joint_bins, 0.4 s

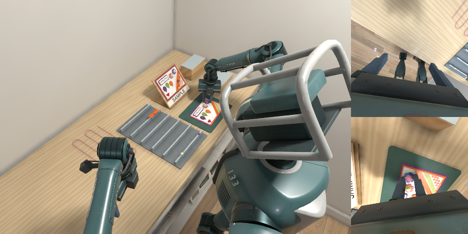R joints 21 103 -56 89 -74 56 -118, 283 -611 15, 0 1 -100, -97 -24 -1, 22. L joints 101 35 -83 109 -77 100 -104, 402 110 229, 0 0 -100, 0 -100 0, 110. Torso joints 421. Base. Camera 173 421 920, 18 -68 -71, -96 -29 2

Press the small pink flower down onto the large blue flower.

129 126 135 126 125 136 131 52 128 128 128 128 128 128 128 255 128 128 128 128
